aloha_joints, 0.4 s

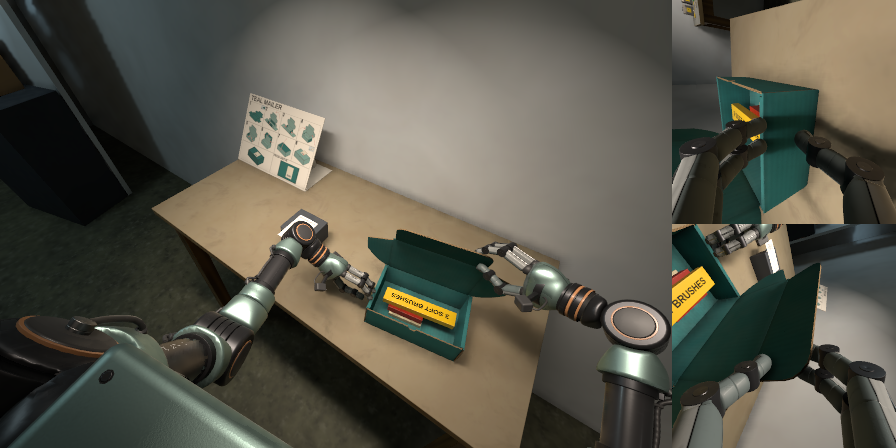R joints 15 9 101 65 -72 -48, 592 -92 267, 49 80 -34, 24 25 94, 24, tips 0 -21 146, 12 22 147, -12 19 147. L joints 20 12 66 65 -92 -96, 520 145 70, 1 -81 -58, 1 58 -81, 26, tips 0 19 146, 12 -25 148, -12 -24 148. Torso joints 837. Base. Camera 122 37 751, 63 30 -71, 43 -90 0
[0.355, 0.205, 1.156, 1.139, -1.602, -1.672, 0.21, 0.000, 0.019, 0.146, 0.012, -0.025, 0.148, -0.012, -0.024, 0.148, 0.261, 0.149, 1.757, 1.141, -1.251, -0.846, 0.19, 0.000, -0.021, 0.146, 0.012, 0.022, 0.147, -0.012, 0.019, 0.147, 0.837, 0.000, 0.000, 0.000]

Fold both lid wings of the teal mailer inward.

[0.359, 0.191, 1.137, 1.100, -1.594, -1.672, 0.08, 0.000, 0.019, 0.146, 0.012, -0.007, 0.144, -0.012, -0.007, 0.145, 0.187, 0.142, 1.778, 1.148, -1.227, -1.509, 0.07, 0.000, -0.019, 0.146, 0.012, 0.015, 0.146, -0.012, 0.019, 0.147, 0.836, 0.000, 0.000, 0.000]
